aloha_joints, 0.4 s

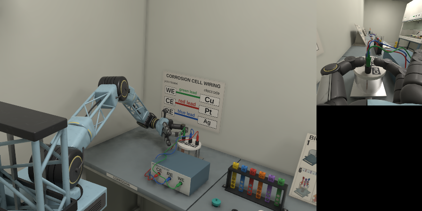R joints -12 68 -8 65 -70 101 -138, 838 -153 944, -22 -97 1, -97 22 1, 21, tips 0 -23 157, 30 121 161, 0 21 160, -30 120 161. Torso joints 434. Base. Camera -601 -666 1597, 86 40 -31, 44 -90 5
[-0.213, 1.192, -0.143, 1.127, -1.220, 1.771, -2.401, 0.14, 0.000, -0.023, 0.157, 0.030, 0.121, 0.161, 0.000, 0.021, 0.160, -0.030, 0.120, 0.161, 0.434, 0.000, 0.000, 0.000]

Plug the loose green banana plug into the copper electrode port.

[-0.263, 1.188, -0.141, 1.059, -1.203, 1.835, -2.461, 0.19, 0.000, -0.028, 0.157, 0.030, 0.123, 0.158, 0.000, 0.026, 0.160, -0.030, 0.125, 0.157, 0.435, 0.000, 0.000, 0.000]
